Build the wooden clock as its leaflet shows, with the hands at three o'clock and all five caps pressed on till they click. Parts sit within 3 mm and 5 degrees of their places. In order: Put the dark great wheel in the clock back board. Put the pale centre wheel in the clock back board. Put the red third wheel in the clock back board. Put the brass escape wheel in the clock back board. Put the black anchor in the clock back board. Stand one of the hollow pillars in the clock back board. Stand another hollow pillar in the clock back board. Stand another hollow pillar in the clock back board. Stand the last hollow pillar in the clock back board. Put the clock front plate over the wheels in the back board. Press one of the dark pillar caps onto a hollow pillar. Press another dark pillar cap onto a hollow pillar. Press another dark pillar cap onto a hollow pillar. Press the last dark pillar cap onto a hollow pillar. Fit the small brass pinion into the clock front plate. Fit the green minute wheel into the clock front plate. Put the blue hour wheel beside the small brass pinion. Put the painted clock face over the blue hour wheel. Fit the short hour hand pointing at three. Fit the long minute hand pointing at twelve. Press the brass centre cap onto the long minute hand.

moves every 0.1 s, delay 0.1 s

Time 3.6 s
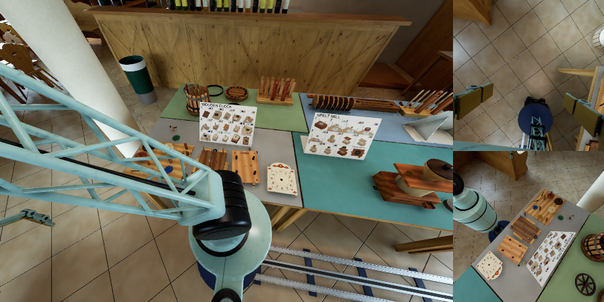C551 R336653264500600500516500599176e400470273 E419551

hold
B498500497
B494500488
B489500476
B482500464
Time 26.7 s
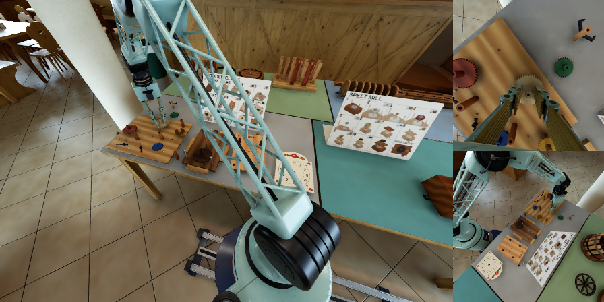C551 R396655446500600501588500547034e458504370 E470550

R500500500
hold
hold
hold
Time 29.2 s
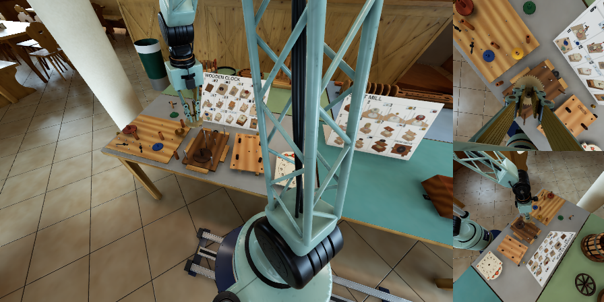C551 R464615400498600502588501547017e509450324 E470550

R521504487
R513505492
R506504497
hold
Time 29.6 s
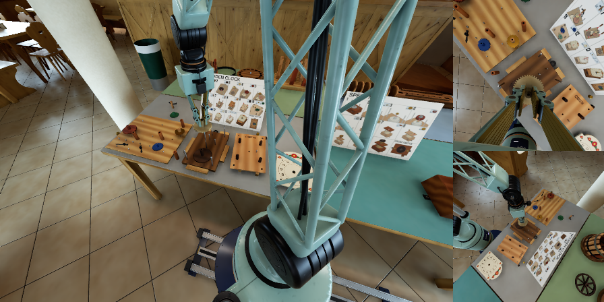C551 R474617394499600501588500548017e514448320 E470550

hold
hold
R500503500
R500506500
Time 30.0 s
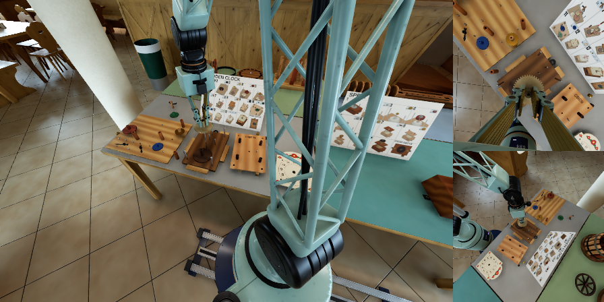C551 R474617394500600501588500547017e514448321 E470550

R500507500
R500506500
R500507500
R500510500
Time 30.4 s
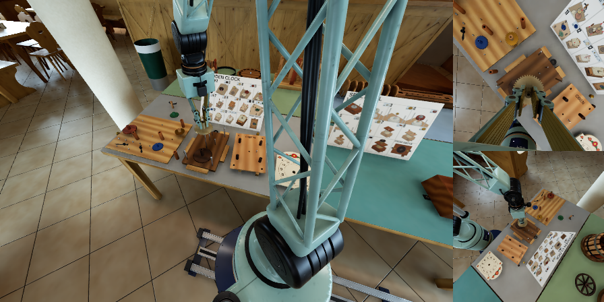C551 R474620394500600501588500547017e513449322 E470550

R500516500
R500521500
R500525500
R500525500
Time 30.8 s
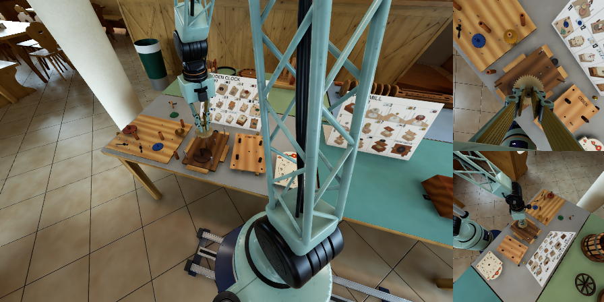C551 R474626394500600500588500547017e510451327 E470550

R500525500
R500525500
R500524500
R500525500
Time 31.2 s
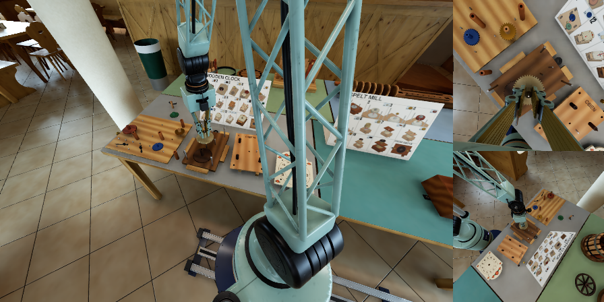C551 R474636394500600500588500547017e506455335 E470550

R500525500
R500524500
R500521500
R500517500
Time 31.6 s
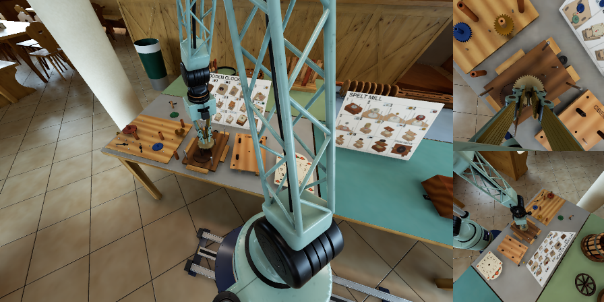C551 R474647394500600500588500547017e502460342 E470550

R500512500
R500507500
R500504500
hold
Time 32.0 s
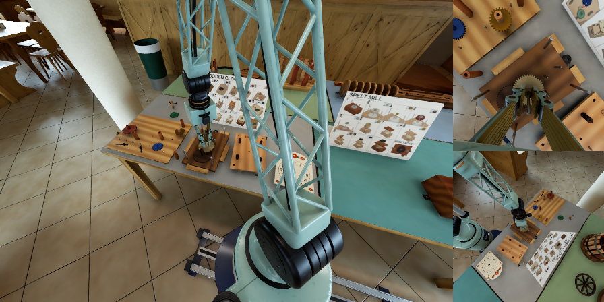C551 R474653394500600501588500547017e500463347 E470550

hold
R500501500500500500517
hold
hold
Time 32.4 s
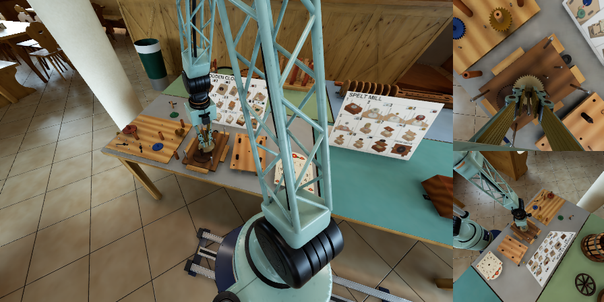C551 R474653394500600501588500547017e500463347 E470550

hold
R500500500
hold
R500496500
R500487500
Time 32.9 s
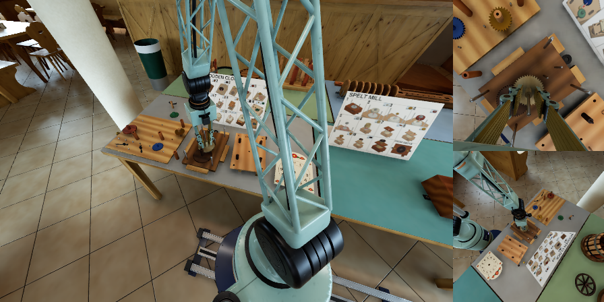C551 R474653394500600501588500547034e499463347 E470550

R500479500
R500474500
R500473500
R500473500
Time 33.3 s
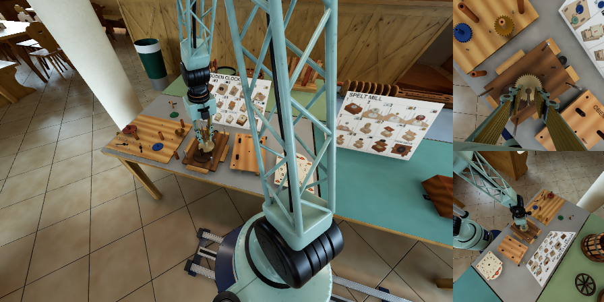C551 R474644394500600501588500547034e503459341 E470550

R500473500
R500473500
R500473500
R500473500
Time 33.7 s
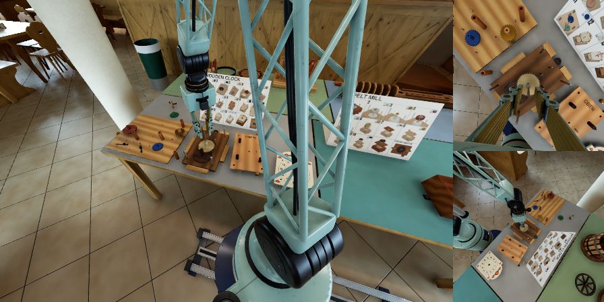C551 R474633394500600501588500547034e507454332 E470550

R495473502
R487475504
R474480507
R460487511499501500500
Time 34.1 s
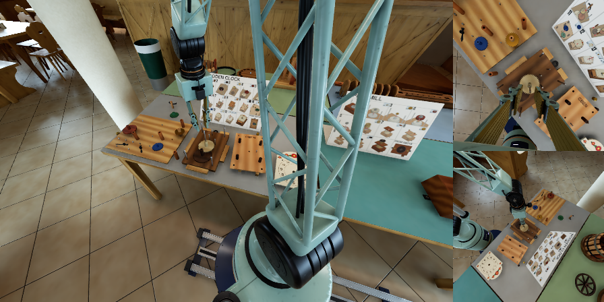C551 R471622395500600501588500547034e511450325 E470550

R450494514499502500500
R446499516
R445502515500502501500
R444505516
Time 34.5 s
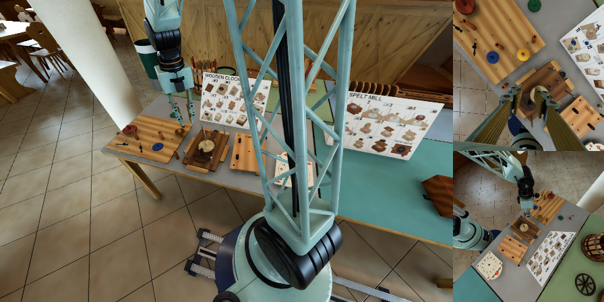C551 R451618401501600500589499545034e501454328 E470550

R445507516501502502500
R444508516
R445509515500501502500
R444510516500502502500
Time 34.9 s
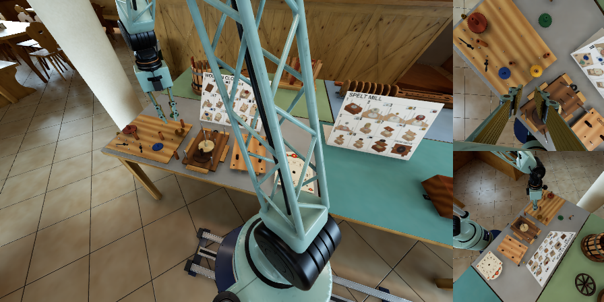C551 R428621407501600500590499543034e488461335 E470550

R445510516
R446511515501502502500
R446512515
R445513515501502502500
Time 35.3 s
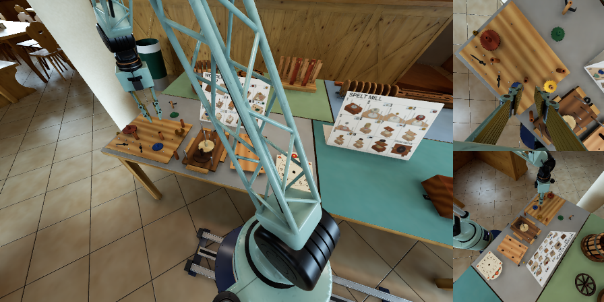C551 R406625414502600499591499540034e473472343 E470550

R445513515
R445514515501502502500
R446515515
R447516515502501502500
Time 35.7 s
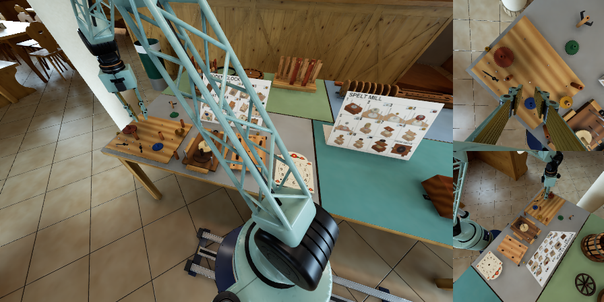C551 R383629420502600499592498538034e458485349 E470550

R448516515502502502500
R450516514
R456516513501501503500
R464514510
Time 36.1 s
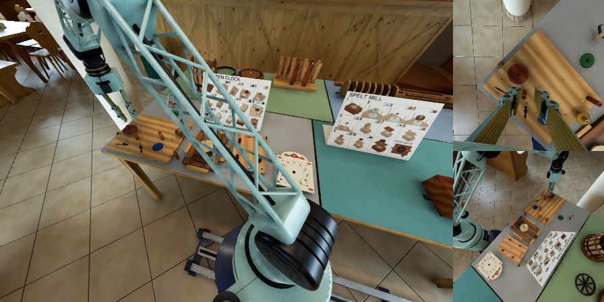C551 R363635426502600499593498536034e444502355 E470550

R474512507
R482509505
R490506503
R495503501
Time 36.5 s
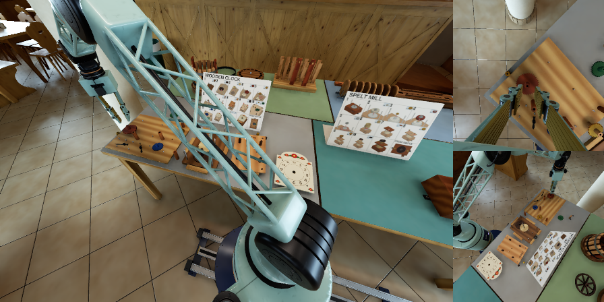C551 R353639429501600499593499536034e437513358 E470550

hold
hold
hold
R500507501
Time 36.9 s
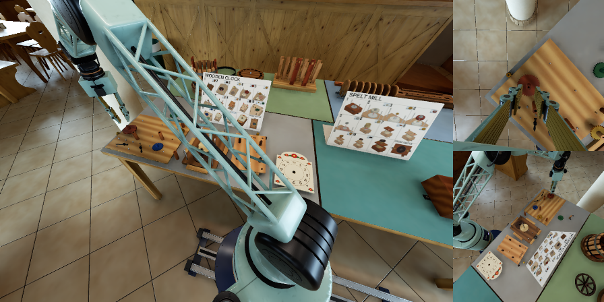C551 R352639429500600500593500536034e436513358 E470550

R500514501500501500500
R500522501
R500523500
R500523500
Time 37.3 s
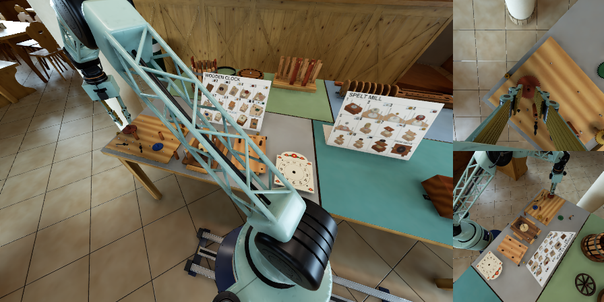C551 R352646429500600500594500535034e435515359 E470550

R500521500
R500515500
R500509500
R500504500
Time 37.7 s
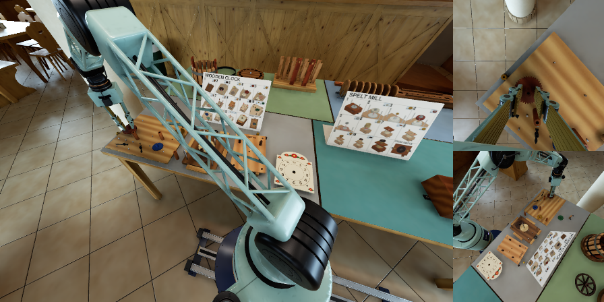C551 R352654429500600500594500535034e434519360 E470550

hold
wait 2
R500500500500500500475
hold
hold
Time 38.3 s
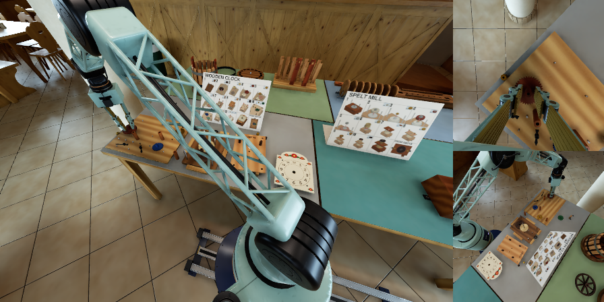C551 R352654429500600500594500535034e434519360 E470550

hold
hold
hold
R500496500
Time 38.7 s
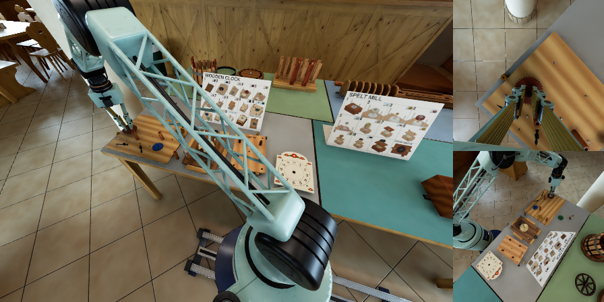C551 R352654429500600500594500535017e434519360 E470550

R501487500
R509477498
R521470495500502500500
R533469493500504500500
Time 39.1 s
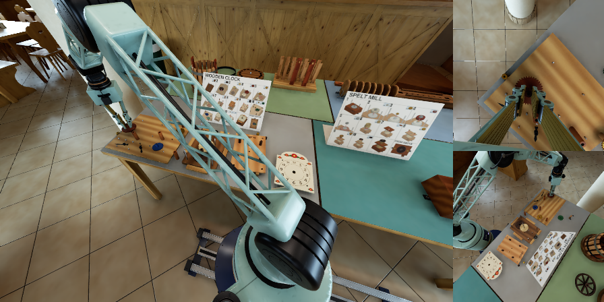C551 R352651429500600500594500535017e435516359 E470550

R542470491500505500500
R548474490499505499500
R551476489498506498500
R552478489498506498500
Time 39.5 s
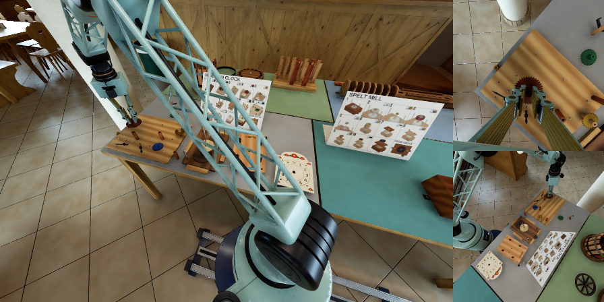C551 R369637425498600502596502529017e448497354 E470550

R552480488498506498500
R552481489499506498500
R553483489498506497500
R553483489498505497500
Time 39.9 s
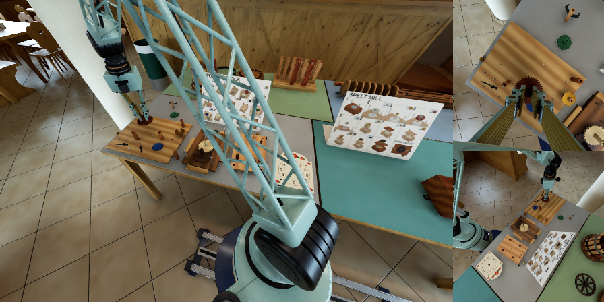C551 R391629420497600502598502521017e463481348 E470550

R553485490498505498500
R554486489499506498500
R554487489499506498500
R554488489499506497500
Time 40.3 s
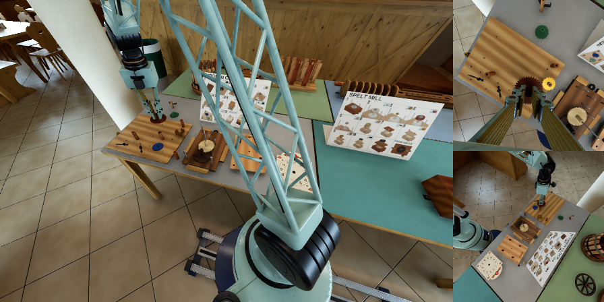C551 R414623415498600501599502513017e478469342 E470550

R555489489498506497500
R555491489498506498500
R555491489499505498500
R555493489499505498500
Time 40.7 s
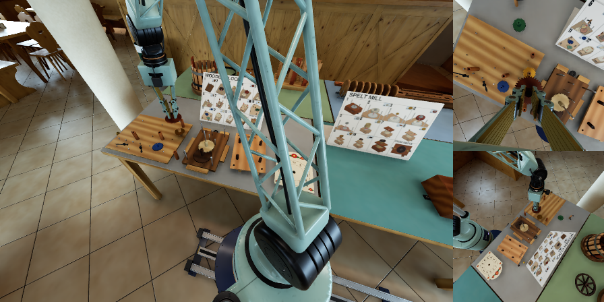C551 R436618411498600501600502504017e493460336 E470550

R555495489499506497500
R556499489499506497500
R555501489499506498500
R555506489499506498500
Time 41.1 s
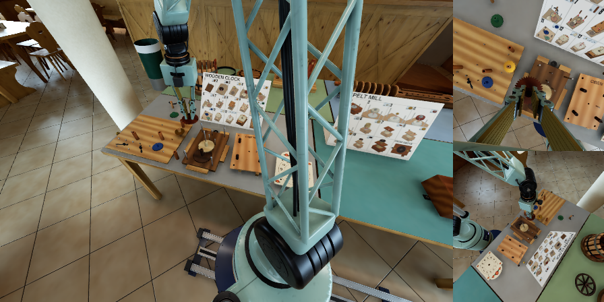C551 R459616406498600501600502496017e506453329 E470550

R553513489499506498500
R545522491499505497500
R533530494499505497500
R519535497
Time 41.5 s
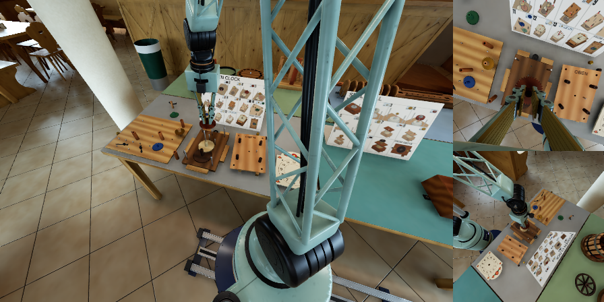C551 R481621401497600501599503488017e516450327 E470550

R508534499500502498500
R502528500
R500519500
R500510500
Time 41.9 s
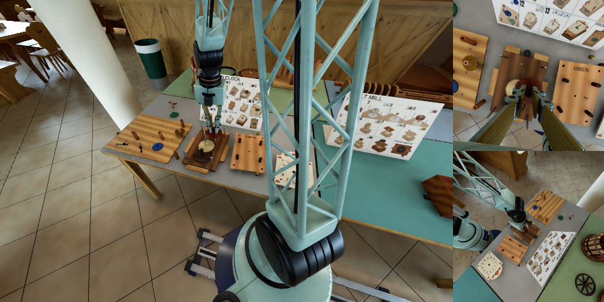C551 R486635400500600500599500484017e514454336 E470550

R500504501
hold
hold
hold
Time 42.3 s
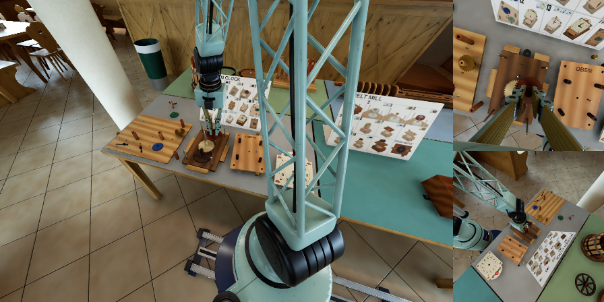C551 R486637400500600500599500484017e512456338 E470550

R500503500
R500506500500500499500
R500507500
R500506500
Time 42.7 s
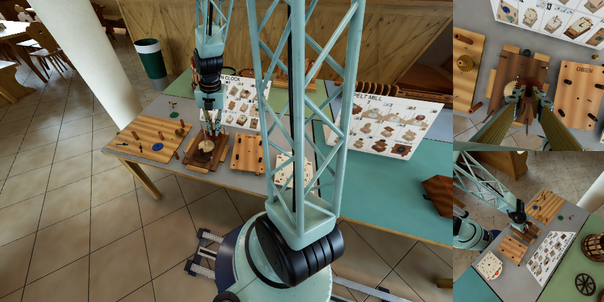C551 R486639400500600500599500484017e512456339 E470550

R500508500
R500510500
R500516500
R500520500
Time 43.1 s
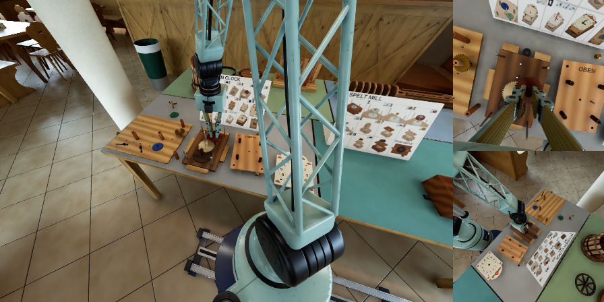C551 R486643400501600500599500484017e511458342 E470550

R500521500
R500517500
R500511500
R500508500
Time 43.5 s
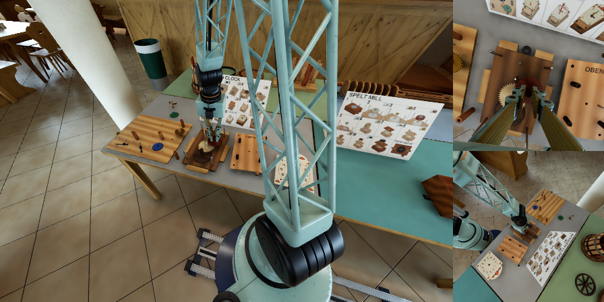C551 R486651400501600500599499484017e508462348 E470550

hold
hold
R500501500500500500517
hold
hold
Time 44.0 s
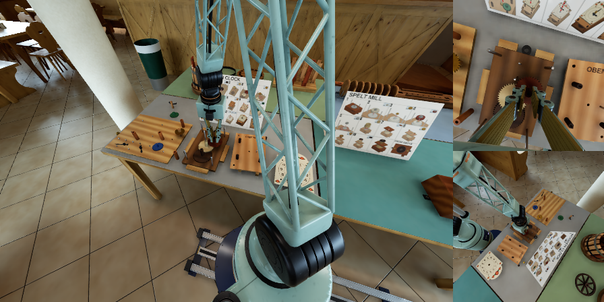C551 R486652400500600500599500484017e507463350 E470550

hold
hold
hold
R500499501
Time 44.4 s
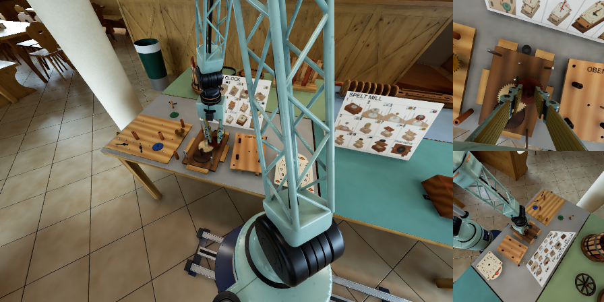C551 R486652400500600500599500484034e507463350 E470550

R500492500
R500484500
R498477501
R493476503
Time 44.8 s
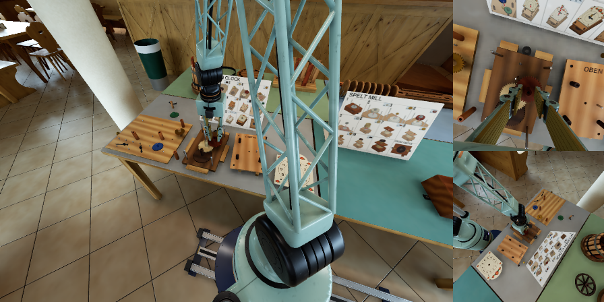C551 R486648400500600500599500484034e508461347 E470550

R481477507
R469481511
R459486516
R454488518
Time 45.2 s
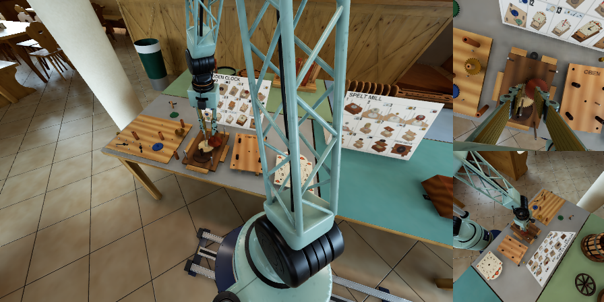C551 R477638404501600501599499484034e508458341 E470550

R451492519
R449495519
R450499519
R451501519
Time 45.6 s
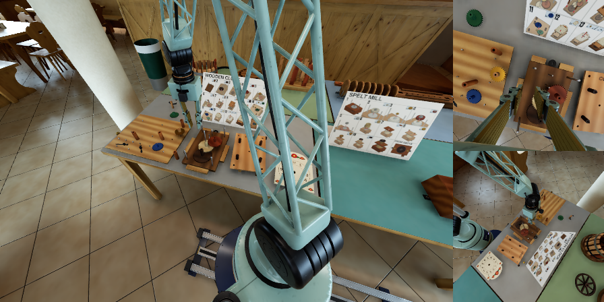C551 R457635412502600500599498484034e498462343 E470550

R454503518
R458506516
R465508513
R473510510
